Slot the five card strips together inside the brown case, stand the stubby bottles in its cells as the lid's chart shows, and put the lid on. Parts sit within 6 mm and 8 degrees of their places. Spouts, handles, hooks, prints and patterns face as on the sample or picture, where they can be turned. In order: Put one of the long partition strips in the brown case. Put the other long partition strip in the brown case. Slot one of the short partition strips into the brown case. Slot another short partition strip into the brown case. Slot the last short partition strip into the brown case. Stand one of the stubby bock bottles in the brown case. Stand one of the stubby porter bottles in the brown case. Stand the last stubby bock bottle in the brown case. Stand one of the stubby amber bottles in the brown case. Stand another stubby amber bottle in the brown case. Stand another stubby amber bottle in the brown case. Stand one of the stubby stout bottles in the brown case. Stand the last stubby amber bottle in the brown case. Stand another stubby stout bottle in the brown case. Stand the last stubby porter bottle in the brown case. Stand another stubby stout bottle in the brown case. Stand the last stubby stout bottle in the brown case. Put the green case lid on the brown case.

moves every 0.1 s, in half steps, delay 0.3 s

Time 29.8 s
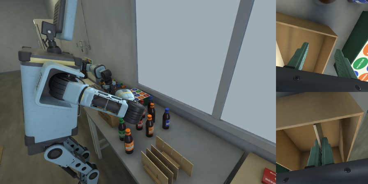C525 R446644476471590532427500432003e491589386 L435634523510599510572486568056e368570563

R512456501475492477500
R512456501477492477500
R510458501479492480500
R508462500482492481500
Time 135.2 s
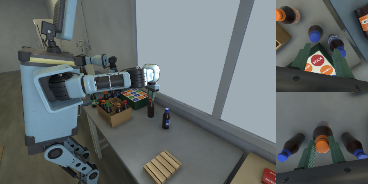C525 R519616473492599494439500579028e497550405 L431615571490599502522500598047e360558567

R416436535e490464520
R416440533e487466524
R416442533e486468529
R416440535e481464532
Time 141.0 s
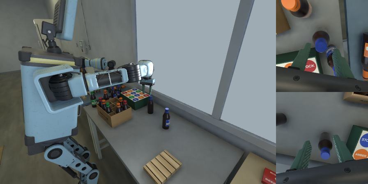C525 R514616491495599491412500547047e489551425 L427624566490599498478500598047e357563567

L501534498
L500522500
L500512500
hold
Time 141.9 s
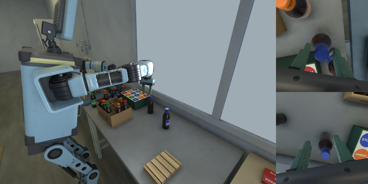C525 R514616491495599491412500547047e489551425 L427633566490599498478500598047e357567566

L500498500
L500488500e499486502
L500472500
R500498500 L501442498
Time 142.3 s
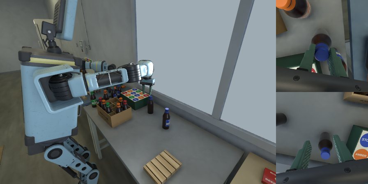C525 R514616491495599491412500547047e489551425 L427633566490599498478500598029e357567566

L500420494
L501402488
L502398478
L504402462
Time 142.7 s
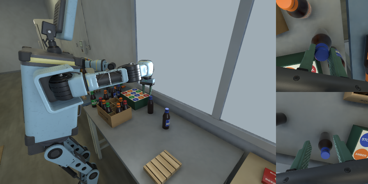C525 R514616491495599491412500547047e489551425 L427628565489599498478500598029e357564567

L504412445e511462499
L505430427e518466496
L508448411e524476494
L510472401e534488490
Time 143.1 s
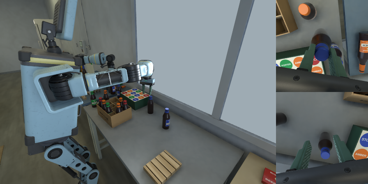C525 R514615491495599491412500547047e489551425 L428607561490599498478500598029e357556568

L509488397e541496488
L510502395498502499500e545502485
L510512395e550506483
L510514395e554506477
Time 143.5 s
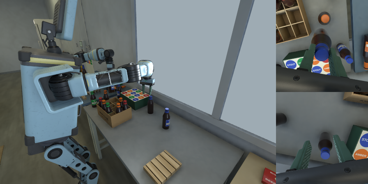C525 R514616491495599491412500547047e489551425 L429596543490599498478499598029e363551566

L510514395e559506473
L510512403e557504472
L506512417e551506472
L504506441e537504479
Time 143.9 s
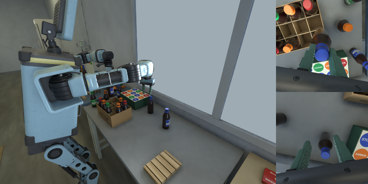C525 R514615491495599491412500547047e489551425 L432598520490599498479500598029e373552562

L504502464e523500485
L502500484
hold
hold
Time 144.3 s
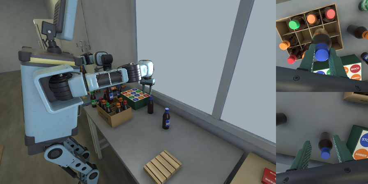C525 R514615491495599491412500547047e489551425 L433600502490599498479500598029e384553557

L501510502
L506524502
L506536502
L504542501
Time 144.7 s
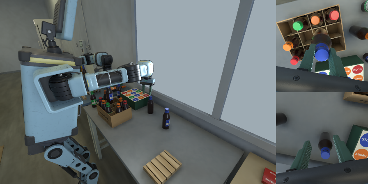C525 R514616491495599491412500547047e489551425 L434601500490599498479500598029e386553556

L502548501
L502554501
L500566500
L500578500
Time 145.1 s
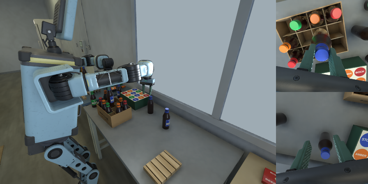C525 R514616491495599491412500547047e489551425 L435608500490599498479500598029e386557555

L500572500e497534495
L500558500e499526496
L500540500e499518498
L499530498499498502518e499514498
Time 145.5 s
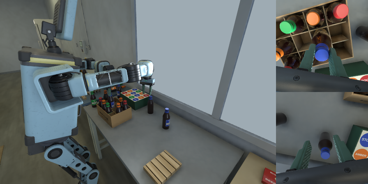C525 R514616491495599491412500547047e489551425 L435623501490599498479500598029e385566555

L502512501500498500500
hold
hold
hold
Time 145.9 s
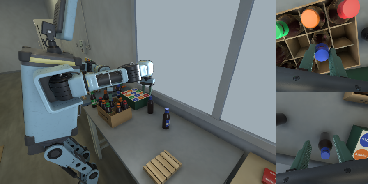C525 R514615491495599491412500547047e489551425 L435632500490599498479500598029e385570554

hold
hold
hold
L500488500
L500474500
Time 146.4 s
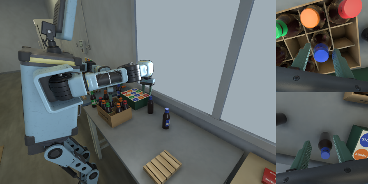C525 R514616491495599491412500547047e489551425 L435634501490599498478500598047e385571554

L500454500
L497438503
L491436518
L482448535
